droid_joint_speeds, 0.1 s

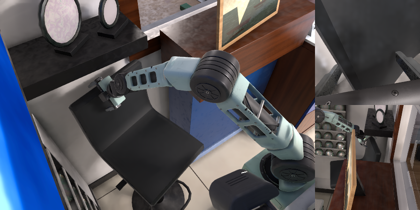R joints -39 40 -12 86 41 9 66, 847 265 1060, 63 39 -68, -67 -17 -72, 110. Torso joints 685. Camera 140 377 1797, 56 -30 -77, -54 -84 -6

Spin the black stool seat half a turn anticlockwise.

[-0.25, 0.06, -0.19, -0.05, -0.01, 0.01, 0.19, 0.00, 0.000]
